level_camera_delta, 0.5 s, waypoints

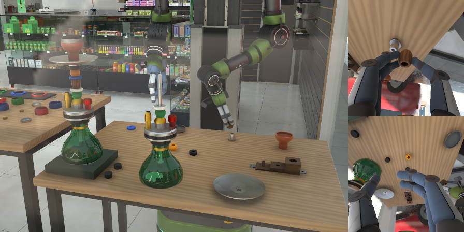R -53 346 1332, 17 98 -6, 37 0 93, 42, tips 0 -66 146, 12 -8 133, -12 -7 134. L 239 508 1472, 40 90 -16, 13 12 98, 22, tips 0 19 145, 12 -20 147, -12 -18 147. Base. Camera 1277, 0 31 95, 100 0 0

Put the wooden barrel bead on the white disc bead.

R500500500500500500501t500500500i500500500m500500500 L457470387497569510485t500494498i500507498m500506499
